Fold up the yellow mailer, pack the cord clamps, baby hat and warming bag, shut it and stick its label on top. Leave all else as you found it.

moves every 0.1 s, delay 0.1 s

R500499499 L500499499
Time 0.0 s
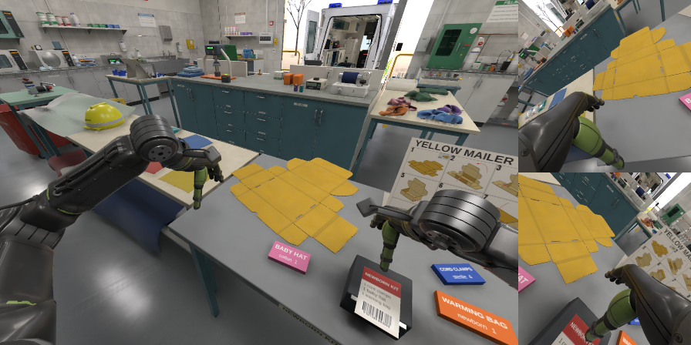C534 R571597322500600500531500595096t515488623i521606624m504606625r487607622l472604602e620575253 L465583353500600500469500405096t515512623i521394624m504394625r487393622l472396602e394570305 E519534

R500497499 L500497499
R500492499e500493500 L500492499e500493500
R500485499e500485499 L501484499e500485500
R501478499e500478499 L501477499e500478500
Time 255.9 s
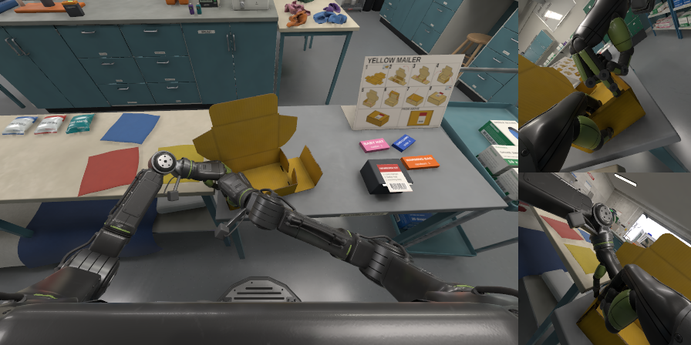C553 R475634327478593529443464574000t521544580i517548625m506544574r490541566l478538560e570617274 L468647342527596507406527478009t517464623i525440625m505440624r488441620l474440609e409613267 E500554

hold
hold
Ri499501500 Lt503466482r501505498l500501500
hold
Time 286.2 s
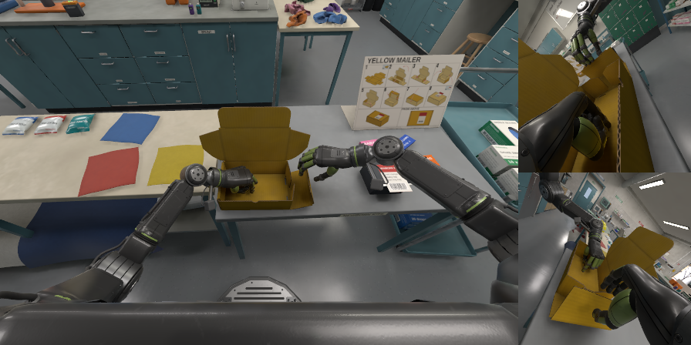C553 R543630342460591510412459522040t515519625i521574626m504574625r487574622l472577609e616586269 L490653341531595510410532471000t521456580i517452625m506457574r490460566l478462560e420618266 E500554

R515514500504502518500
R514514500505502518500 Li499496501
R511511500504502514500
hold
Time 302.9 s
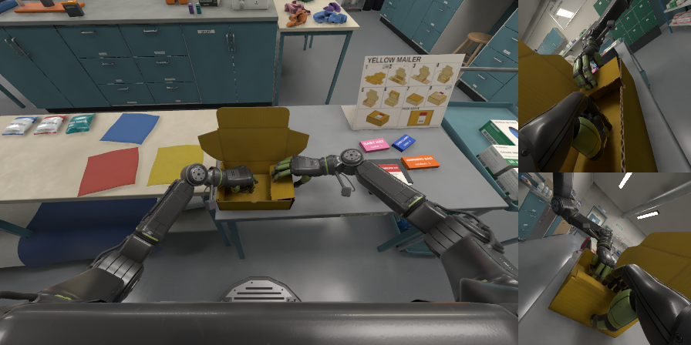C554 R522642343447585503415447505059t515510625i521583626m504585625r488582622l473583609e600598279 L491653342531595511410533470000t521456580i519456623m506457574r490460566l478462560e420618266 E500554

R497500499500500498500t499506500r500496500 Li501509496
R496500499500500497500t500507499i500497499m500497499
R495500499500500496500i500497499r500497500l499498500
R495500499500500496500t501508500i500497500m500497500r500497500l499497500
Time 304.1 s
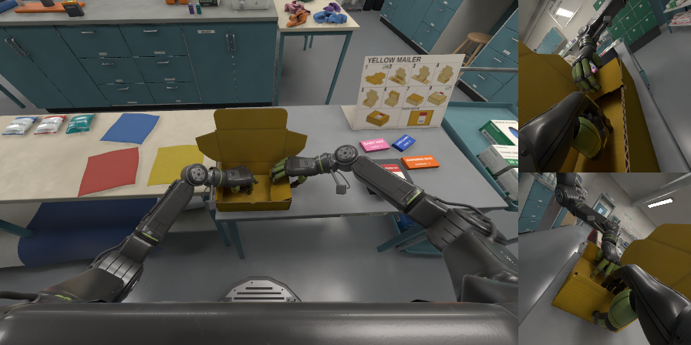C554 R521644342459591502409459505044t515516624i521575625m504577625r488576621l472575609e600595282 L491653341530595510410532470000t521456580i519464619m506457574r490460566l478462560e420618266 E500554

R498501500500500498500t500507500i500496500m500497500 Li501502499
R498501500500500498500m500497500l500498500 Li501502498
R499501500500500497500t500507499i500497499 Li501502498
R499501500t500507499 Li500501499
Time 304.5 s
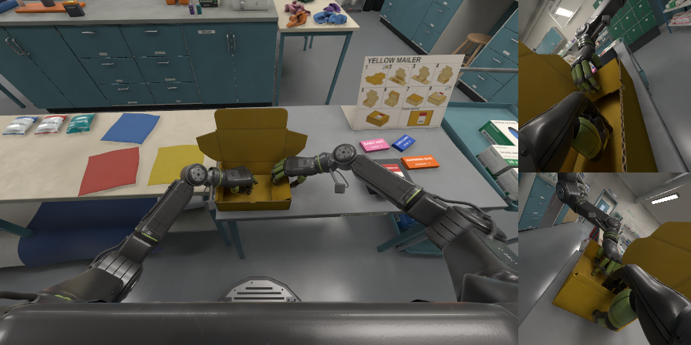C553 R521644343463593502407463505040t515518624i521572626m504574625r488575621l472572609e600594283 L491653341530595510410532470000t521457581i519464619m506457574r490460566l478462560e420618266 E500554

R498501499500500499500 Li499498501
R498500499t499508499i500496500m500497499l500498500 Li498497502
Rt499508499m500496499 Li498496502
Rt500510498i500495499r500499500l500498500
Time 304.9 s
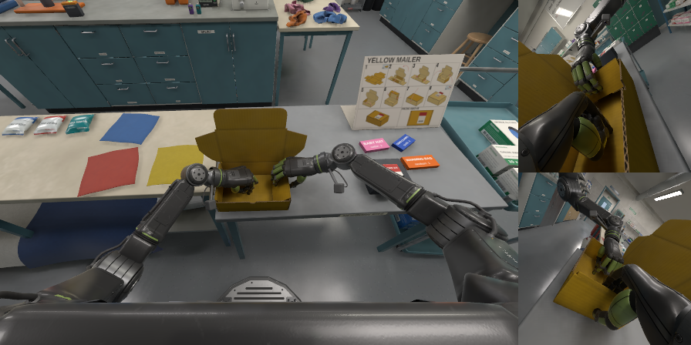C553 R521644343465594502407465505036t515520624i521570625m504572625r488575621l472570609e600594283 L491653341530595510410532470000t521456580i519464619m506457574r490460566l478462560e420618266 E500554

Rt501512498i500495499m500497500l500498500
Rt501513498i500495499 Li497495503
Rt501514498m500497500r500499500
Rt501515497i500495499m500497499l500498500
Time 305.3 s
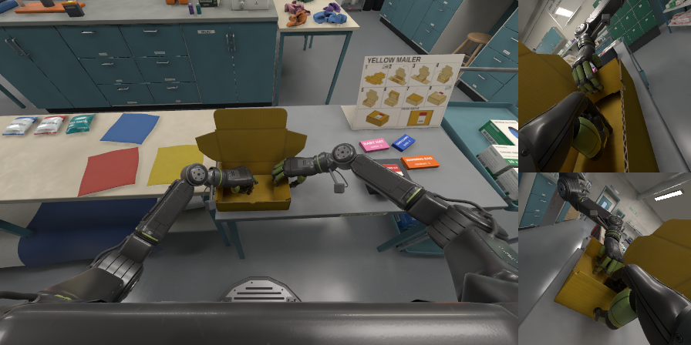C553 R522645343465594502407465505031t515522624i521567625m504569625r488575621l472568609e600594283 L490653341530595510410532470000t521456580i519464619m506457574r490460566l478462560e419618266 E500554

Rt501516497i500495499m500497499r500498500 Li497494502
Rt501517496i500495499 Li496493503
Rt501518496m500498500r500498500
Rt501515497
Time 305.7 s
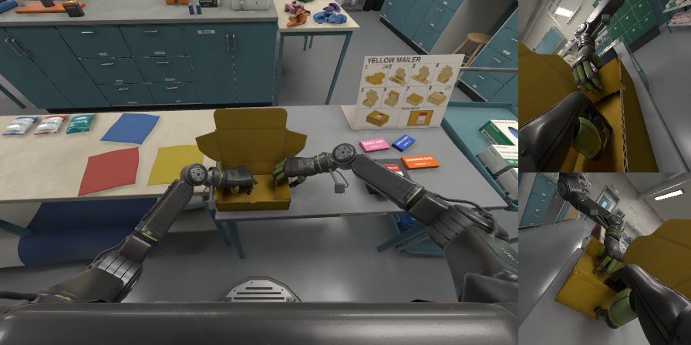C553 R522645343465594502406465505026t515524624i521564624m504566624r488573621l473567609e600594283 L490653341530595510410532470000t521457580i519464620m506457574r490460566l478462560e419618266 E500554

Rt501511498i500499500m499500500 Li496491503
Rt501508498i500501500m500501500 Li495490504
Li494487504
R496499500500499499500t501511498 Li494487503
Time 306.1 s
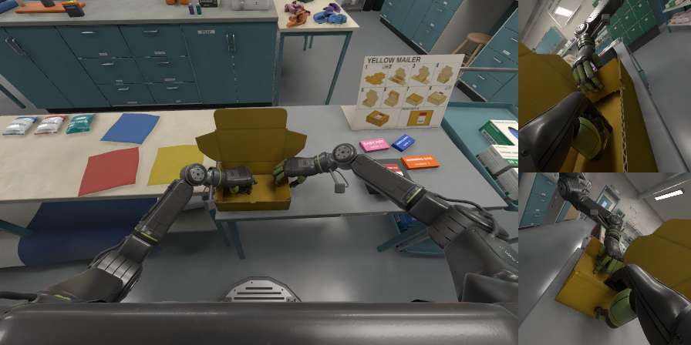C553 R522645343465594502406465505028t514523624i521565624m504567624r488572621l473567609e601594283 L490653341530595510410532470000t521458581i519461621m506457574r490460566l478462560e419618266 E500554

R498500499500499498500t502519495i500496499m500498499r500498500 Li493487504
R498500499500500498500t503526493i500491498m500496499 Li493488503
R498500499500500498500t503526492m500495499r500497500 Li493487503
R498499498500499498500t503526491i499490497m500493498r500497500l500497500 Li493486503
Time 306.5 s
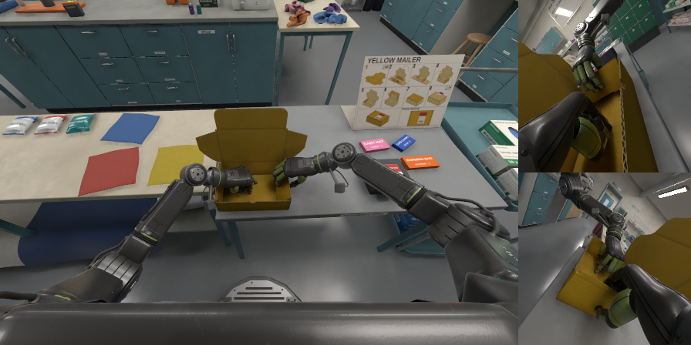C553 R523645343468595502405468505022t515527623i521563624m504565624r488570621l473567609e601593284 L490653341530595510410532470000t521457581i518457623m506457574r490460566l478462560e419618266 E500554

R498499498499499498500t503527491i499488497m500493498 Li493486503
R498499498499499498500t503527490i499487496m500493498r500497499
R498500498500499498500t504528490i500487496m500492498r500497499l501497499 Li492486503
R499500498t504530488i500486495m501491497 Li492485503
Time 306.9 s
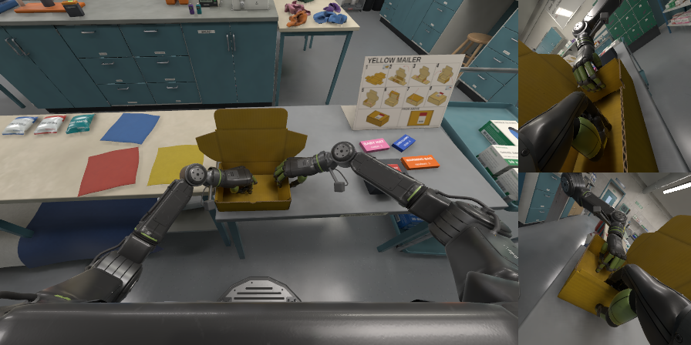C553 R523645342472596501404472504018t514529623i520561624m504563624r488566621l472565610e601592285 L490653341530595510410532470000t521457581i518456623m506457574r490460566l478462560e420618266 E500554

R500501498t504531488i500485495r500498500 Li493487503
R501501498t504531487m501491497
R501501498t504531487i499485495r500498500l500498500 L500499498i493487502
R502501498t504531486i499484493m500490496r500497500 L499478497i492486503
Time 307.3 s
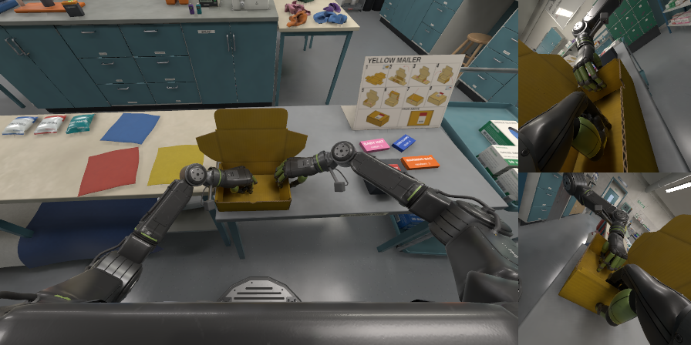C554 R524646342473596501404473504014t515532623i521560625m505562624r488565621l473565609e601592284 L490653341530595510410532470000t521456580i517452624m506457574r490460566l478462560e419618266 E500554

R502501498t504531486i499482493m500488496l500497500 L498455497500499500500
R503500498t503529487i499479492m500488495r500496499l500496499 L495443497500498500500i500504499e491492509
R502501498t503529486m500488495r500496499 L496446494500497500500i501506499
R501502498t502530486i498478491m500487495r500496499l500496499 L497455493500495501500i501508498
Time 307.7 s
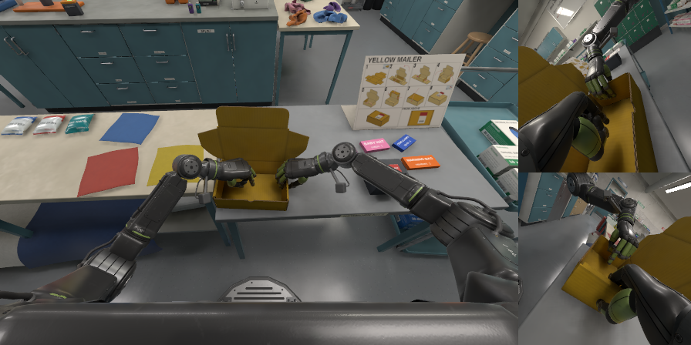C554 R525646341472596501404472504007t517538622i522559625m504560624r488561620l473562609e602592283 L489635339530595510410531469000t521456580i516445627m506457574r490460566l478462560e415615268 E500554

R500503499t502531485i498478490 L499467490499491501500i501506498
R500505499 L501480487499486500500
R500506499t502530484i497479490r500497499l501497500 L502489485499483500500
L502493485500482500500
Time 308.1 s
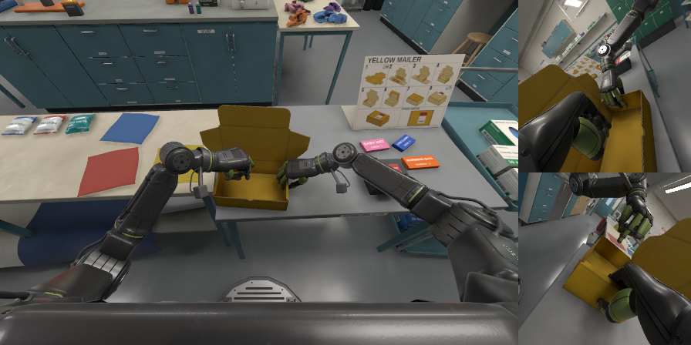C554 R525647342472596501404472504003t517540622i523557625m503558624r488559620l473561609e601592283 L489623336527595514416530454000t521456580i518454624m506457574r490460566l478462560e414616265 E500554

L502493485500482501500
L502494485499482501500i500498501
Rt501529485m502489494l501496499 L502494485499482500500e520513481
L503494484499481500500
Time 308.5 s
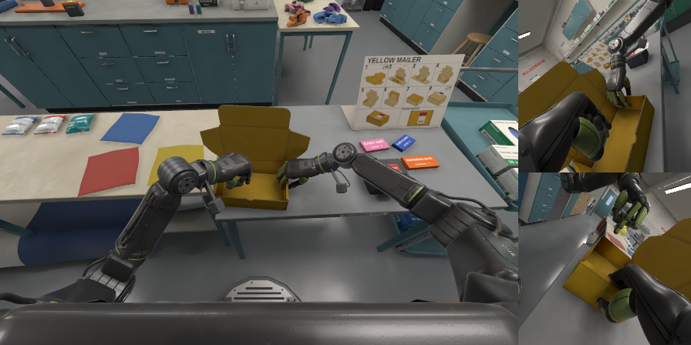C554 R525647342472596501404472503003t517540622i523557625m503558624r488559620l473561609e601592284 L490620330522596520431529434000t521456580i518454624m506457574r490460566l478462560e420621257 E500554

L502493484499481501500
L502493485499482501500
L502493485500482501500e518506490
Rt500528486r501497499 L502493485500481501500e513503496
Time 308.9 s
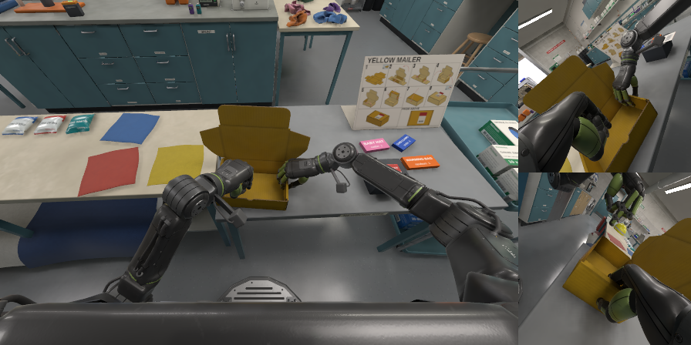C554 R525647342472596501404472503003t517540622i523557625m505558624r488559620l473561609e601592284 L491618323515596524452528417000t521456580i518453624m506457574r490460566l478462560e430625251 E500554

L502493485499481501500e512502500
L502494485499482500500e517502501
L501494488499485500500e519503499
L500497493500491501500
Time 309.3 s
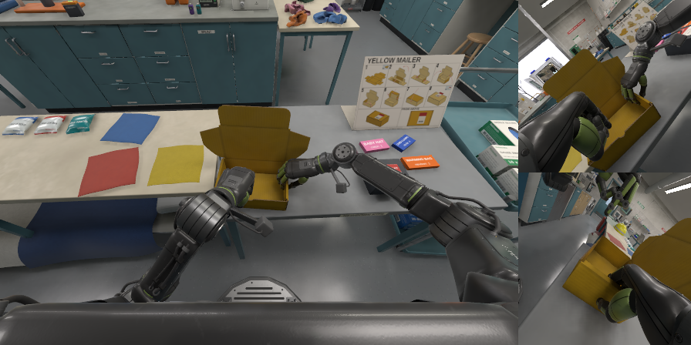C554 R525647342472596501404472503003t517540622i523557625m505557624r488559620l473561609e601592284 L492615317508596527475528407000t521456580i518453624m506457574r490460566l478462560e436626250 E500554

hold
hold
Rt499528486
hold
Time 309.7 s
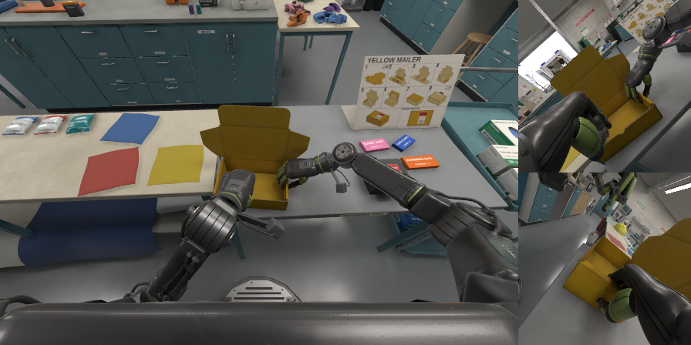C554 R525647342472596501404472503003t517539622i523557625m505557624r488559620l473561609e601592284 L492615316506596527480528406000t521456580i518453624m506457574r490460566l478462560e437626250 E500554

L501500500500501500500
L516506506501505499500e493497513
L535514512502509499500e487492529
Rt498527486i497478489m500488494l502496499 L545521516503511499500e494492529
L547522517503512498500e505496519
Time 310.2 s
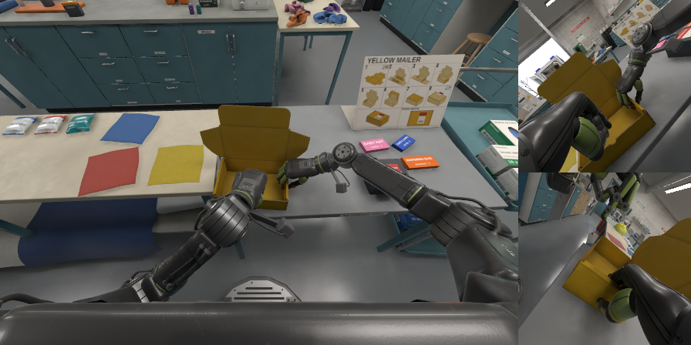C554 R525647342472596501404472503003t517539622i522557625m505557624r488559620l474561609e601592284 L504620321509595529470530410000t521456580i518453624m506457574r490460566l478462560e435624259 E500554

L543521515503512498500
Rt499526487i500479490r500496499l501497499 L537519512503510498500
R499505499500501499500 L524517508502506499500
L511515504501503499500
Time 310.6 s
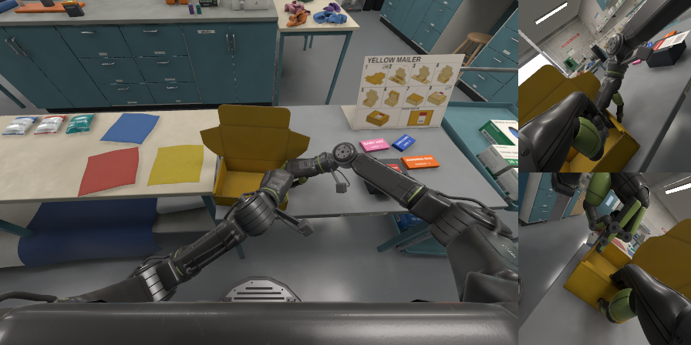C554 R525647342472596501404472504003t517539622i524557625m505557624r488558620l474560609e601592284 L520629326514594530458534416000t521456580i518453624m506457574r490460566l478462560e439623262 E500554

R500505498 L503510501
hold
hold
hold
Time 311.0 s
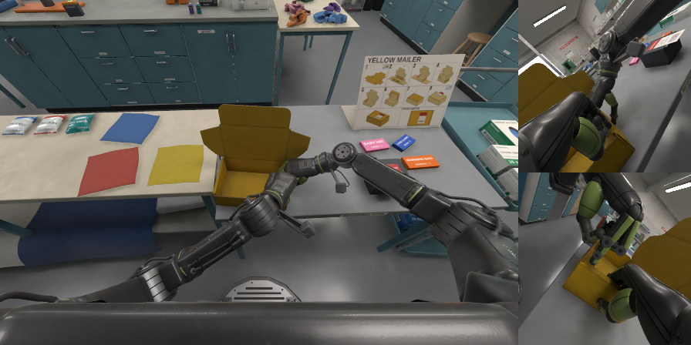C554 R525647342472596502404472504003t517539622i525557624m505557624r488558620l474560609e601592284 L521631326515594531458534416000t521456580i518453624m506457574r490460566l478462560e439624261 E500554

Ri495479489r500496498 L496501499
L494503500500501500500
L495505500
L497506500
Rt498526488i500479490 L499507500
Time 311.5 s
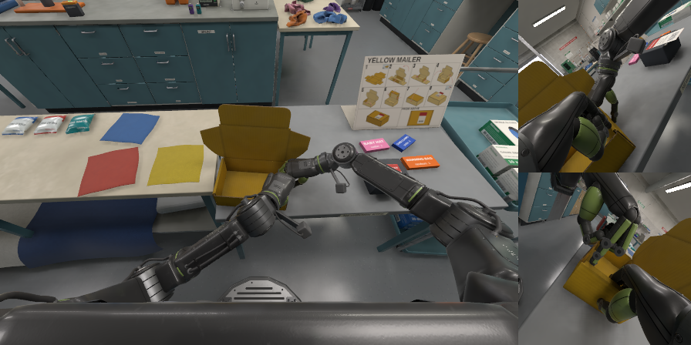C554 R525647342472596501404472504003t516539622i520557624m505557624r488558620l473560609e601592284 L520633326516594531457535417000t521456580i518453624m506457574r490460566l478462560e437624261 E500554

L499509500i499499500
L499510500
hold
L498509500
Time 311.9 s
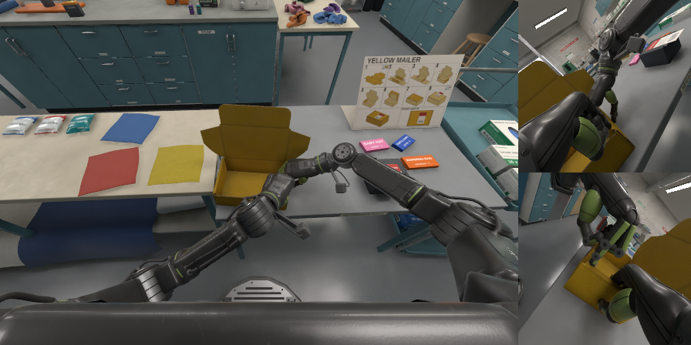C553 R525647342473596501404473504003t515539622i518557624m505557624r488558620l473560609e601592284 L520633327517593532457536417000t521456580i517454624m506457574r490460566l478462560e437624261 E500554

hold
hold
L498511500
L498513500
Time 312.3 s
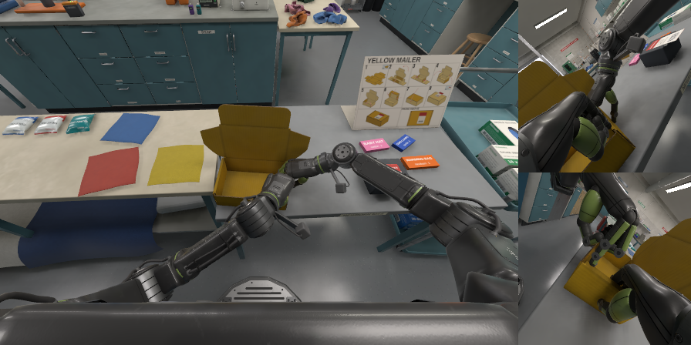C553 R525647342473596501404473503003t515539622i518557624m505557624r488558620l473560609e601592284 L520633327517593532457536417000t521456580i517454624m506457574r490460566l478462560e437624261 E500554

L498515500
L498517500
hold
L498517500
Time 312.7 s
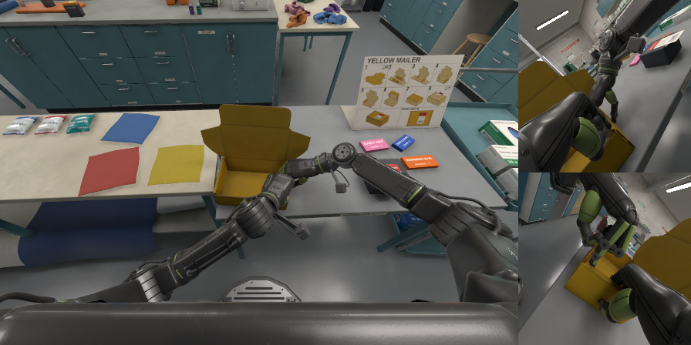C553 R525647342473596501404473504003t514539622i518557624m505557624r488558620l473560609e601592285 L520633327518593533458537417000t521456580i517453624m506457574r490460566l478462560e437624261 E500554

hold
Li499498501
Rt501526488m500488493r501495498l501497499 Li499497501
Li499497501
Li499497501
R500504501 L498514501
R500503501 L498510501
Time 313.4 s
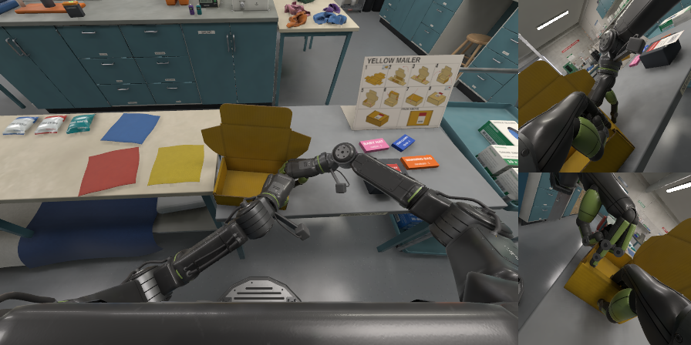C553 R525647342473596502404473504003t514539622i518557624m504557623r488558620l472560609e601592285 L520633327518593533457537417000t521456580i517452625m506457574r490460566l478462560e437624261 E500554

L498506502
R500502501 L498502502
L498502501
hold
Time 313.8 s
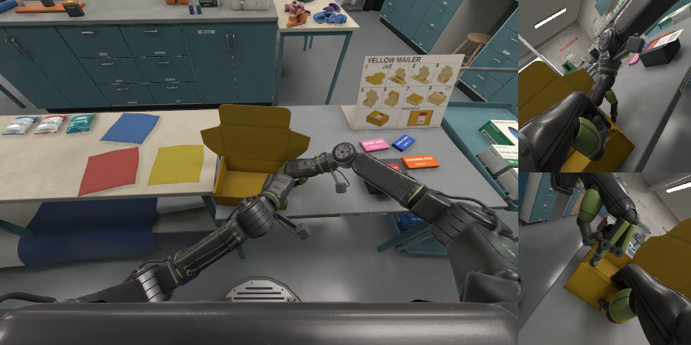C553 R525647342473596501404473503003t514539622i518557624m504557623r488558620l472560609e601592284 L519633326516594531457535417000t521456580i517451625m506457574r490460566l478462560e437624260 E500554

L499502500
Li500499500
hold
hold
Rt500520492i502484494m500491495r500496498l501498500 L499505499
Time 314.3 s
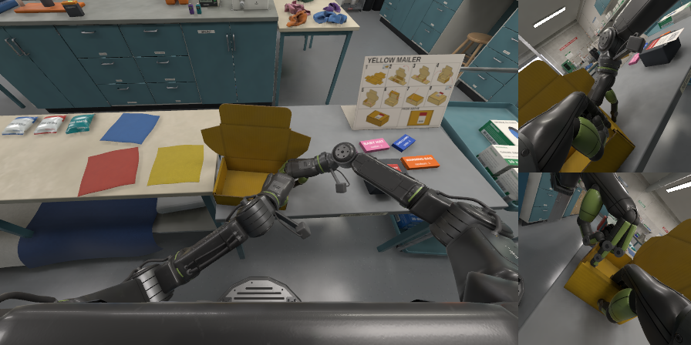C554 R525647342473596501404473504003t515539622i518557624m504557623r488558620l472560608e601592284 L519633327516594531457535417000t521456580i517451625m506457574r490460566l478462560e437624260 E500554

Rt499513495i503488495m500493496r500497499 L499508499i500501500
Rt499510497i502491497r500498499l500499500 L499511499
Rt499508498i501493498m500494497r500499499l500498500 L498514500i500502499e496500499
Rt499507498i500495498m500495497r500499500 L498514500i500499500e496500499
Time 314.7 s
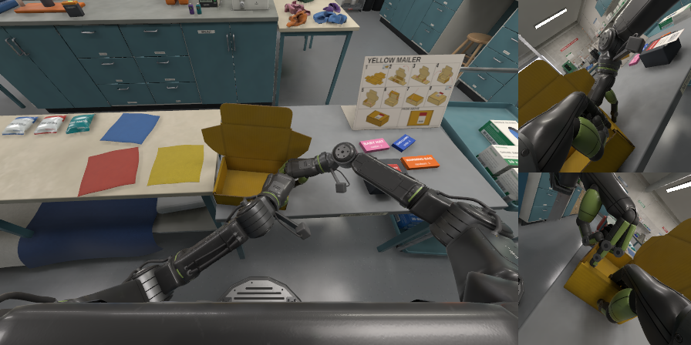C553 R525647342473596501404473504004t515538622i521557625m504557623r488558620l472560609e601592284 L520633327517593532457536417000t521456580i517452625m506457574r490460566l478462560e437624260 E500554

Rt499506498m500496498r500501500 Li500499500e497500498
Rt499505498 Li499497501
Rt499504499i499495499m501497499 Li499497501
Rt499503499m501496498r500502501l501497499
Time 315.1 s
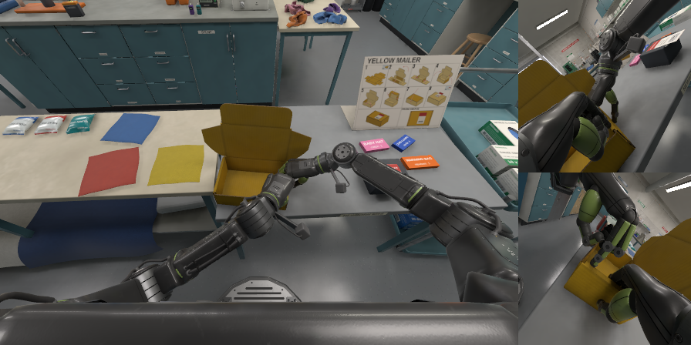C553 R525647342473596502404473504005t515537622i521558625m503557624r488559620l472559609e601592284 L520633327517593532457537417000t521456580i517451625m506457574r490460566l478462560e436624261 E500554

L498514500i500498501
L498516500
Ri500496498m500497498l501498500 L498517500i499500500
L499518500i500501500
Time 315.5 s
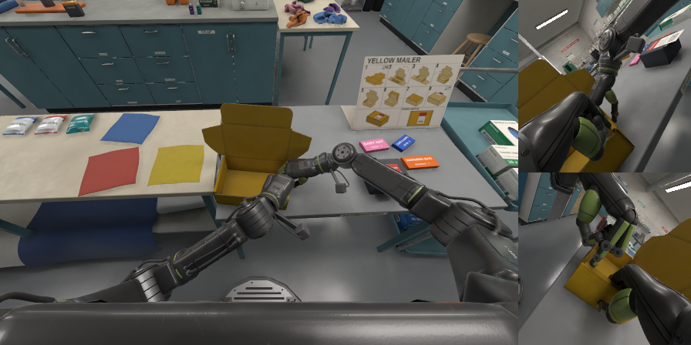C553 R525647342473596501404473504006t515537623i521557625m504557624r488561621l472559609e601592284 L520634327518593532457537417000t521456580i517451625m506457574r490460566l478462560e436624260 E500554

L498519501
Rt500503500m500497499 L498519500i500501500
Rl501498499
hold
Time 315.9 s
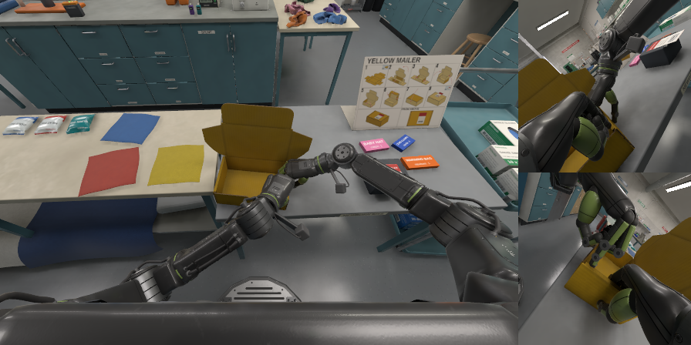C553 R525647342473596501404473504006t514536623i521557625m504557624r488561621l472559609e601592284 L520634327518593533458537418000t521456580i517452624m506457574r490460566l478462560e436624260 E500554

R500500500t501505499i500495499
hold
hold
Rt501506498m500496498
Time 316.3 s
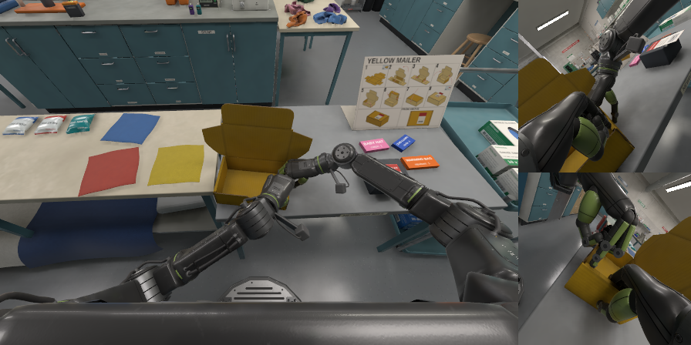C553 R525647342473596501404473504006t514536623i521557625m504557624r488561621l472559609e601592284 L520634327518593533458538418000t521456580i517452625m506457574r490460566l478462560e436624260 E500554

hold
Rt502512497i500491497m501494498l502498499 L498510500
Rt502515495i499490496m501493497r500499500 L498496499
L495482500
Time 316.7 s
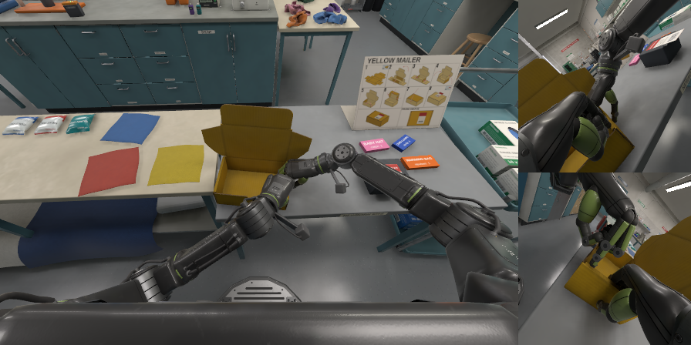C554 R525647342473596501404473504005t515537623i521557625m504557624r488561621l473559609e601592284 L519634326516594531457535417000t521456580i517452625m506457574r490460566l478462560e437624260 E500554

R500499499t501515495i499489496l501499500 L489470500
R501499499m500493497 L475470499
R502499500500500500500 L459475500500499500500e471493507
R510499502500499500500 L449483502498498501500e462492503
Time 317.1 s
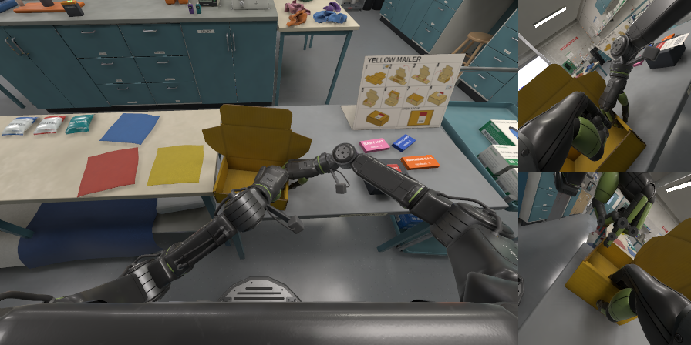C554 R525647341473596501404473504005t515537623i521557625m504557624r488560621l473559609e601592283 L509622327516594530458534416000t521456580i517453624m506457574r490460566l478462560e430622263 E500554

R522499505500498500500 L446490502497496501500i500499500e461491498
R532499507501497500500 L446495502496494501500e461490493
R535499507501496500500 L446497502495493501500i500499500
R536499507500496500500 L445498502494493501500
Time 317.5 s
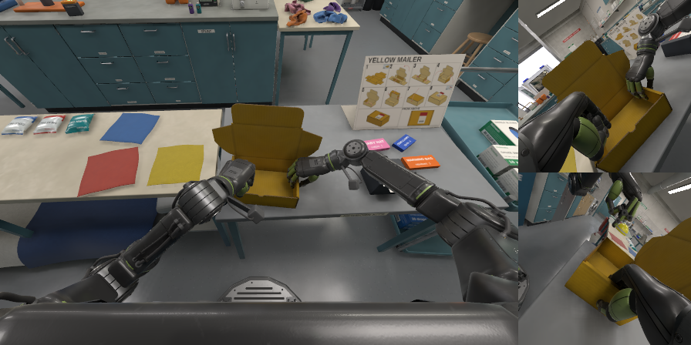C554 R538647344473596500404473499005t515537623i521557625m504556624r488560621l473559609e604590282 L486619328512596526464529411000t521456580i517452624m506457574r490460566l478462560e414618260 E500554

R536500507500496500500e502493504 L444498502494493502500
R535500507500496500500e501492505 L445498502495493502500
R535500507500496500500 L445499501495493502500
R536500507500496500500 L446499500495493501500
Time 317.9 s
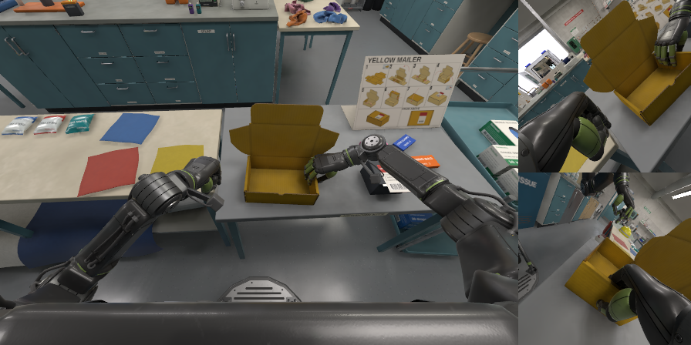C554 R553647347472596498404472494005t515537623i521557625m504556624r488560621l473559609e604588284 L462619329508598519473520406000t521456580i517452624m506457574r490460566l478462560e397610254 E500554

R536500507500496499500 L448499499495492501500
R536500507500496499500 L449501497495492502500
R536500508500496499500 L450502496495493502500
R527500505 L451502495495493502500
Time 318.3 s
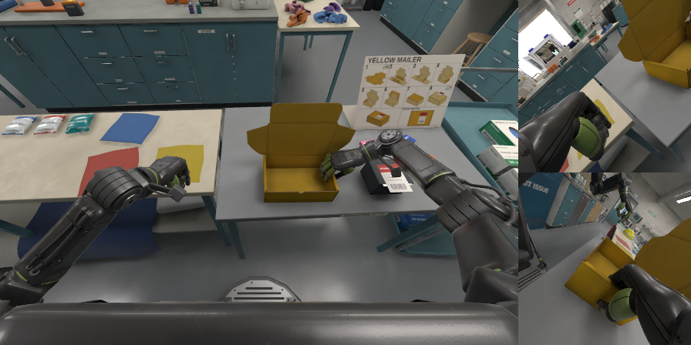C554 R569647350473596496405472488005t515537623i521557625m504556624r488560621l473559609e601585289 L440619328504599512484513402000t521456580i517452624m506457574r490460566l478462560e384599245 E500554

R512500502500499500500 L451502495495493501500
Rt501514495i499488495l500498499 L451502494495493501500
L451502494495493502500
L451502494495493502500
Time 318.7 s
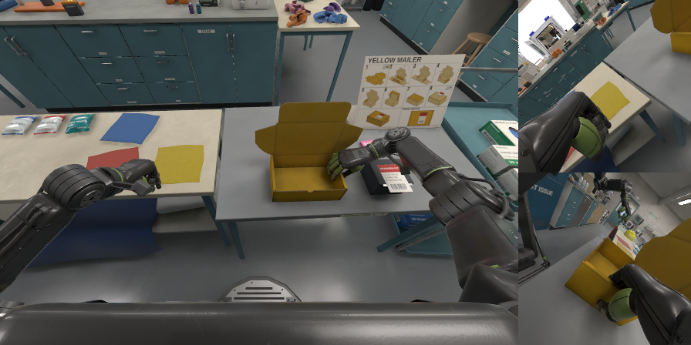C554 R572647351473596496405472487005t515537623i521557625m504556624r488560621l473558609e600584291 L419620325502600505494505400000t521456580i517452624m506457574r490460566l478462560e375587235 E500554

L451502495495493501500
L464501496496495501500
L484500497
hold
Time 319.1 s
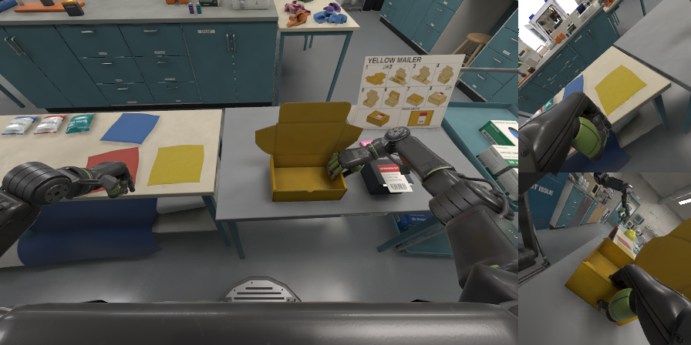C554 R572647351473596496405473487005t515537623i521557625m504556624r488560621l473558608e600584291 L404621324501600500501500400000t521456580i517452624m506457574r490460566l478462560e373582230 E500554

hold
hold
hold
hold
L502499499
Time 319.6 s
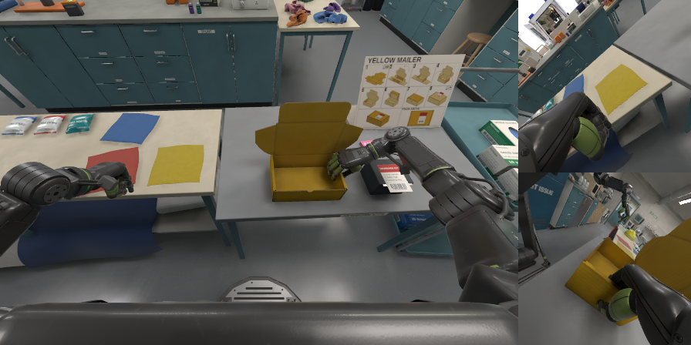C554 R572647351473596496405473487005t515537623i521557625m504556624r488560621l473558608e600584291 L404621324500600500501500400000t521456580i517452624m506457574r490460566l478462560e373582230 E500554

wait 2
Rt501513495l499500500
Rt500506498i500494498m500497498l499500500
Rt500499500i500501500m500501500l501500500
R500499499t500498500i500503500m500503500r500503500l500502500
Rt500496500i500504500m500504500r500505500l500503500
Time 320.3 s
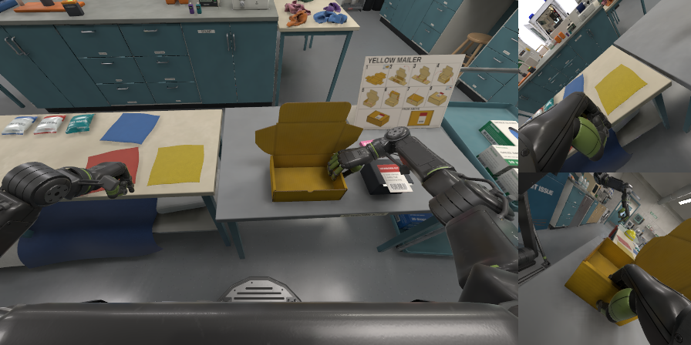C554 R572647351473596496405473487007t515535624i521558625m504557624r488560621l473558609e600584291 L404621324500600500501500400000t521456580i517452624m506457574r490460566l478462560e373582230 E500554

Rt500492501i500508500m500508501r500506500l500509500
Rt500492501r500504501 L500498499
Rt500496501l500506500
Ri500501500
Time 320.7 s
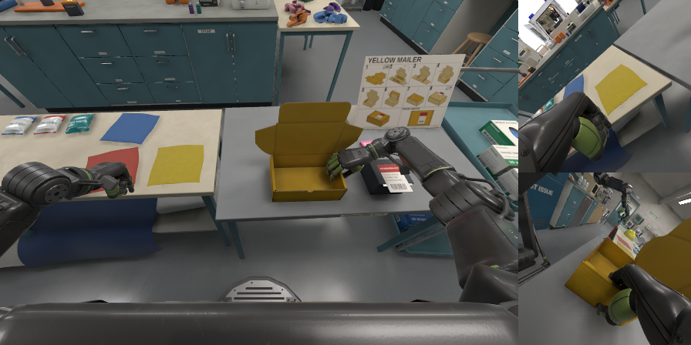C554 R572647351473596496405472487023t515528624i521566625m504565625r488566621l473567609e600584291 L404621323500600500501500400000t521456580i517452624m506457574r490460566l478462560e373582229 E500554

R501496499t500494500i500506500m500507500r500506500l500507501
R501493499501501499500
R501481499501503496500l500505500
R501465497500506492500t500499500i499500500m501500500r500501500l499500500e528483484
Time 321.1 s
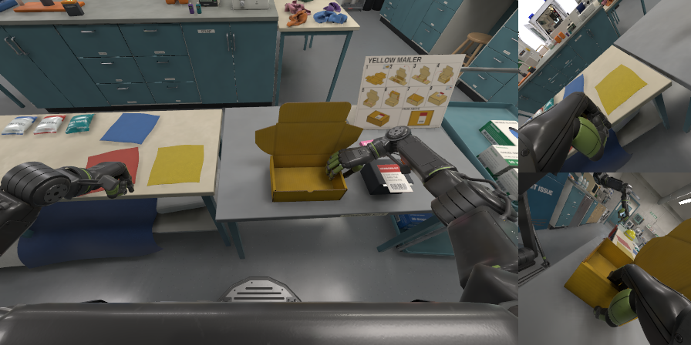C554 R572645351474597497404474488034t515522625i521571625m504572625r488572622l473574610e604583289 L404621323500600500501500400000t521456580i517452624m506457574r490460566l478462560e373582229 E500554

R502458496500509491500t500498500i500502500m500502500r500502500l499502500e531478481
R505462494500512493500t500499500i500501500m500501500r500501500l500501500e527480480
R508474494500515495500t500496500i500505500m500505500r500504500l500505500
R512486493499517497500t500499500i500501500m500501500r500501500l500501500
